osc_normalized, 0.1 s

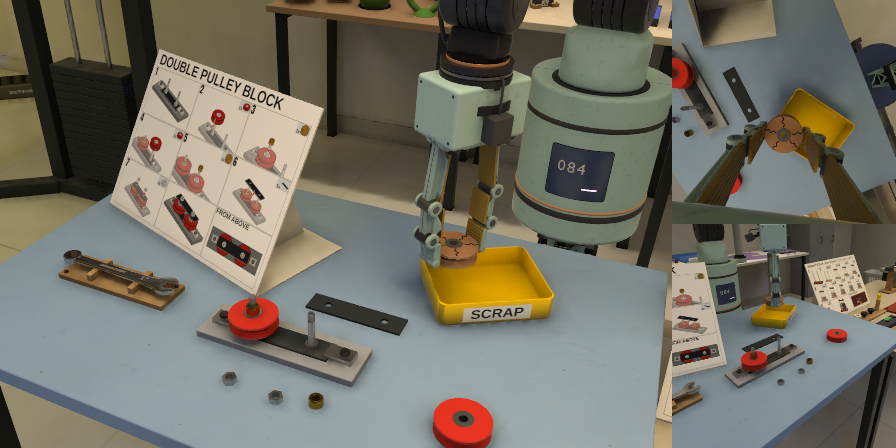R 720 -113 119, 2 -1 -100, -82 57 -2, 68. Camera 1529 75 635, -78 -36 -52, -42 91 0

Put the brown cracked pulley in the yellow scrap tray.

[-0.088, 0.068, -0.035, 0.001, -0.002, -0.072, 0.31]
